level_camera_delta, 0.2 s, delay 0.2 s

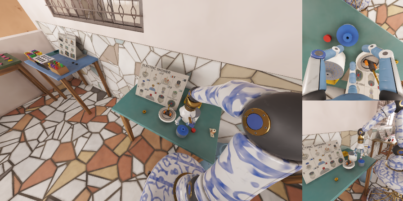R 205 583 337, -3 100 2, -85 -3 52, 54, tips 0 -34 146, 30 18 146, -31 18 147. Base. Camera 1527, 0 75 66, 100 0 0

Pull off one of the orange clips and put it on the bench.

R478474533502495504474t500513500i490495500m511493500 B500500500
